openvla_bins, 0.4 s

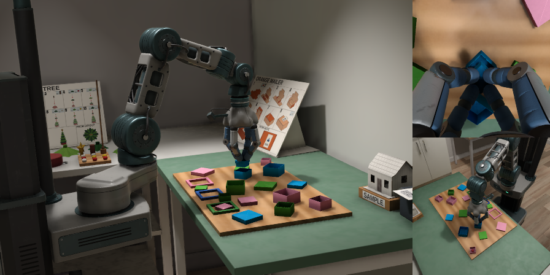R 115 56 1831, 5 98 21, 51 -20 83, 16, tips 0 -17 157, 17 0 157, 0 18 157, -18 0 157. Base. Camera 535, -6 -98 -21

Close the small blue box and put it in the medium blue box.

128 141 130 129 128 126 2 128 128 128 128 128 128 128 128 128 128 128 128 128 128 128
